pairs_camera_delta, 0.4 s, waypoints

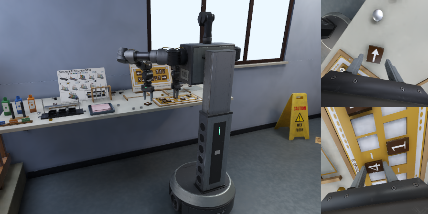R 141 -99 2103, 0 94 34, 37 32 -87, 47. L -107 -68 1950, 1 94 34, -79 -20 57, 63. Base. Camera 646, -1 -94 -34

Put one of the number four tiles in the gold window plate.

R: position x=+0 y=+1 z=+0 rotation rx=-0.2 ry=+0.0 rz=+0.0 grip=-10 | L: position x=-1 y=+27 z=+9 rotation rx=+0.0 ry=-0.1 rz=+0.0 | base forward=+0 left=+0 turn_left=+0.0
